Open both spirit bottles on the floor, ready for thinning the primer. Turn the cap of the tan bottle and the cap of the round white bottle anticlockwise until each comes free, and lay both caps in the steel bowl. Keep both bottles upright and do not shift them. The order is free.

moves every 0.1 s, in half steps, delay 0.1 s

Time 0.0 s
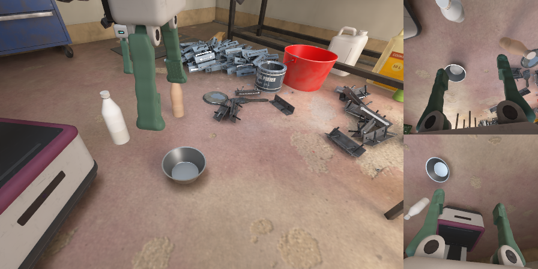C541 R490535305500600501485501401100e439496277 L447564411500600500515500599100e391512440

hold
R500494500 L500494500
R500482500e500482500 L500482500e500482500
R500466500e500466500 L500466500e500468500
R500454500e500456500 L500452500e501448503
R500450500e500452500 L500450500e501440505
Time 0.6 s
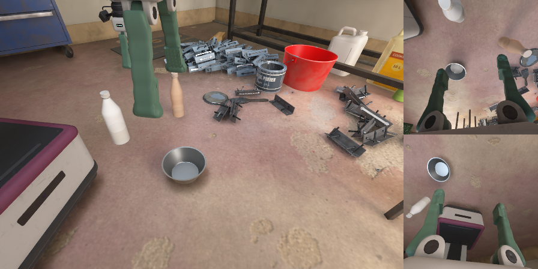C541 R490529306500600501485501401100e439492277 L447559411500600500516500599100e392507440

R498456499e500458500 L500456500e501450503
R498464499e500464500 L500464500e500464500
R500466500e500464500 L500466500e498466499
R500470500e500468500 L500468500e498476496
R500482500e498478499 L500480500e497496494
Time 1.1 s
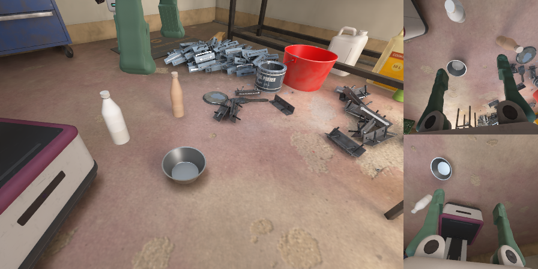C541 R490517305500600501485501401100e439480277 L447547411500600500516500599100e392494441

Le498504496
L500502500
R500498500
hold
L500498500500500500460
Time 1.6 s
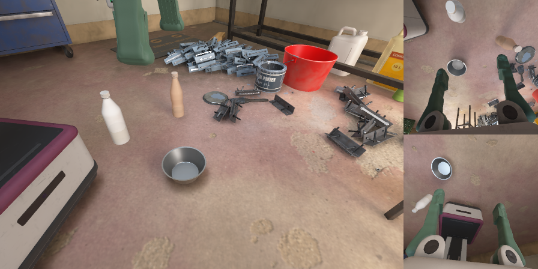C541 R490516305500600501485501401100e439478277 L447546411500600500515500599100e391493440

R507502495505502496500 L496504500500512500460
R518506489513506486500 L489512498501528503460
R530510480522512478500 L483520497500548504500
R538514471531518470500 L475526499498566503460
R542516464537522464500 L469530498498578503460
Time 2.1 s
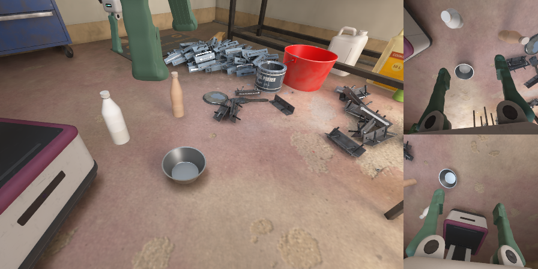C541 R495518302513598513479515403100e439485272 L444550410498600500543501590088e390496439

R545518462541526461500 L464532498495588504466
R546518460544528463500 L462534498494594503500
R544514461548530465500 L462536498492596502500
R541512461550534469500 L462536498492594502500
R540514463555536474500 L459536499491594499500
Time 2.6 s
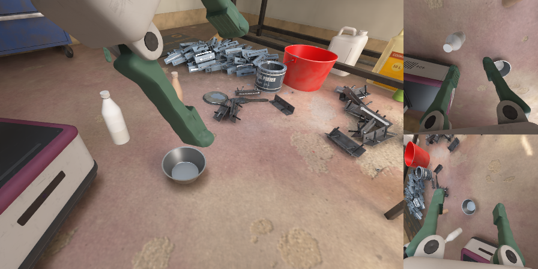C541 R507522292551576541468561427100e430507255 L434559410494600497597507525050e381502438

R536512466559536479500 L459536499489596498500
R532510465562538485500 L459536499489596498500
R528510468565538492500 L457536498490594497500
R525508473571536497500 L457534498490594497500
R523508476574536504500 L458530496491592495500
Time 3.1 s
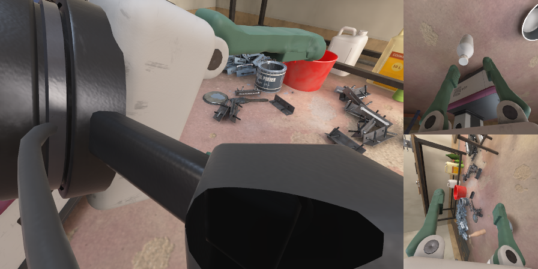C541 R516525282576539552462592487100e418520248 L422570409492599494579503438050e369508434

R521510475576534509500 L459526495493586492500
R519508476577530510500 L465518493496570491500
R518508478578528513500 L474510497501548491500
R517510480581526517500 L483506497501530494500
R515510483582522518500 L490502497499518497500
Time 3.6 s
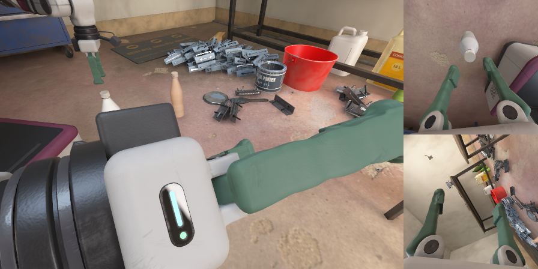C541 R522526275588511546460568561100e414526252 L412575408496600495525496403050e356513428

R513508486582518518500 L496502500500508500500
R511506488585514517500
R513506486586512515500 L500500500
R513508486584510514500
R513516489582512518500
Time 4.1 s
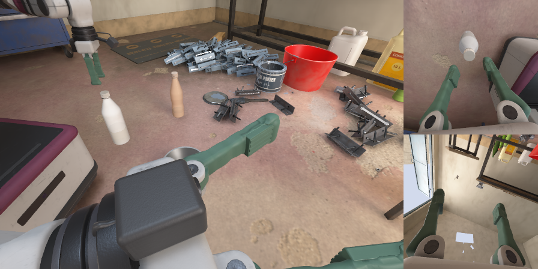C541 R525528271594493535465494594100e414527260 L412575408496600495519496402050e354514426

R517528491579516523500
R517538498562518529500
R515546506538518534500
R509548508518518536500
R505546507507518536500
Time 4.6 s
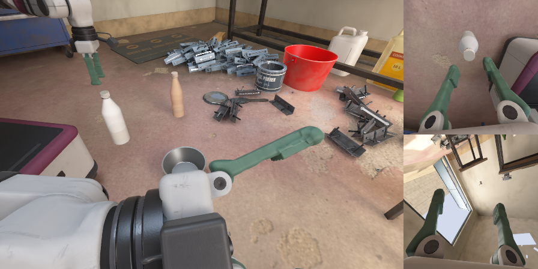C541 R529538270599503517489438578100e416526268 L412575408496600495519496402050e354514426

R498546508501520533500
R492548509502520532500
R487550511510524534500
R483548509520528533500
R482542508541528529500
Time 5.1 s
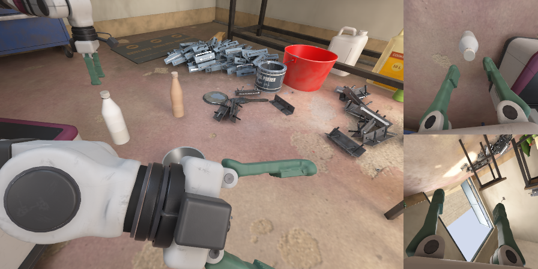C541 R527552272594535498526435571100e415526275 L412575408496600495519496402050e354514427

R482538511562528525500
R484532516573526522500
R480528523577522519500
R471526530577518522500
R464526534575516525500
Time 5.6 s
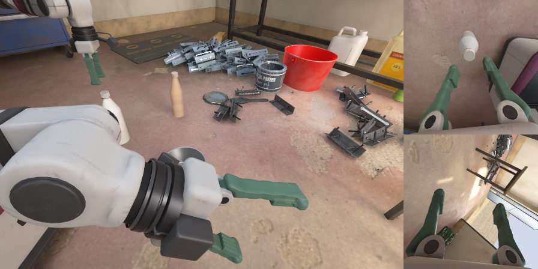C541 R521561276583555506554417512100e415525278 L412575408496600495519496402050e354514427

R454528543573512529500
R446530549570506531500
R437530556566502534500
R428530560564498537500
R423530561560494540500
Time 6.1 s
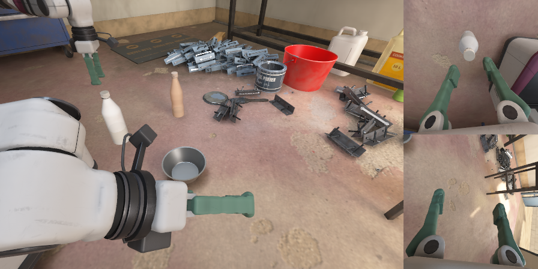C541 R506569290567562541574448457100e409531276 L412575408496600495519496402050e354514427

R423530561555494541500
R432526553545494538500
R450518538532494528500
R469512521519494518500
R481508512510496510500
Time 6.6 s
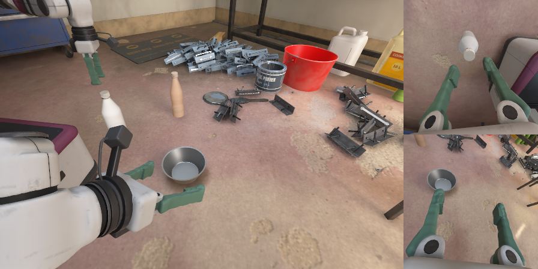C541 R489576304545557569586495449100e403535274 L412575408496600495519496402050e354514427

R492504507506498506500
R496502502
hold
hold
L500502500501500498500
L504512500503500495500
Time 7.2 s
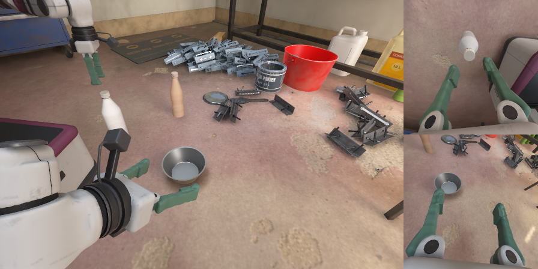C541 R487576305542556572586500450100e403535273 L412575408496600495519496402050e354514427

L508524502506500494500
L508540502506500494500
L503550502505500496500
L500544500
L499532497
